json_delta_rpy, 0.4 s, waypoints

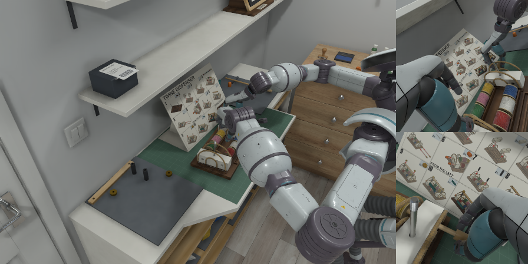R 752 198 57, -5 14 -99, 94 34 0, 18, tips 21 38 153, 30 77 155, 5 77 154. L 578 448 214, 24 -11 -96, -88 41 -26, 35, tips 21 -20 153, 21 -96 155, 9 -54 93. Base. Camera -92 1229 1034, 57 -53 -63, -69 -73 -1

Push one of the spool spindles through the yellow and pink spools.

{"right": {"position": {"x": -7.6, "y": 18.2, "z": 0.0}, "rotation": {"roll": 0.0, "pitch": 0.0, "yaw": 0.5}, "grip": 0.03, "thumb": {"thumb_x": 0.2, "thumb_y": 5.1, "thumb_z": -1.1}, "index": {"index_x": -0.2, "index_y": -3.0, "index_z": -1.7}, "middle": {"middle_x": 0.1, "middle_y": -1.5, "middle_z": -0.1}}, "left": {"position": {"x": -0.5, "y": -0.8, "z": 1.0}, "thumb": {"thumb_x": 0.0, "thumb_y": 0.1, "thumb_z": 0.0}, "index": {"index_x": 0.0, "index_y": -0.3, "index_z": 0.0}, "middle": {"middle_x": 0.0, "middle_y": -0.1, "middle_z": 0.2}}, "base": {"forward": -0.4, "left": -0.6, "turn_left": 0.0}}
